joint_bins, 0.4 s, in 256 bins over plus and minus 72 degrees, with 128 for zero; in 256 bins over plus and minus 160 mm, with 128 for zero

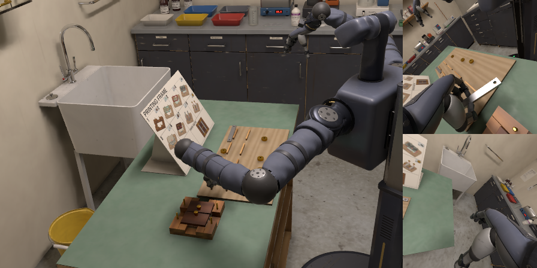R joints 97 54 -63 107 -106 97 -132, 537 -246 293, 0 0 -100, 100 0 0, 96, tips 15 -12 123, 21 106 124, 4 106 125, -13 107 122, -28 104 102. L joints 113 102 -116 104 123 -82 -79, 334 441 62, -4 -4 -100, -18 98 -3, 6, tips 18 -32 107, 18 -61 108, 6 -45 63, -10 -43 56, -22 -41 51. Torso joints 656. Base. Camera -607 1228 966, 68 -54 -50, -65 -75 -8

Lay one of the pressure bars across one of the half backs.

128 128 128 128 128 128 128 255 128 128 128 128 128 128 128 128 128 128 128 128 128 128 128 128 136 133 107 125 127 133 0 128 128 128 128 128 128 128 128 128 128 128 128 128 128 128 128 128 128 128
